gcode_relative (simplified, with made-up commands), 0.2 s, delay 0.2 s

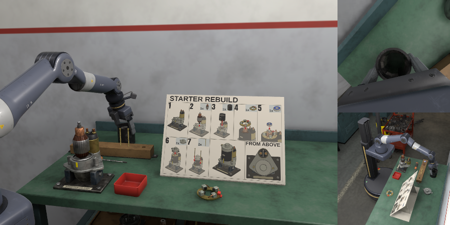R 786 9 64, 30 -8 -95, -27 -96 0, 80. Camera -300 -674 495, 88 38 -27, 39 -92 -2

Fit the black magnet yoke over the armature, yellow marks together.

G91 G1 X-4.4 Y-1.3 Z27.3 A0.1 B-0.3 C-5.8 S69.8
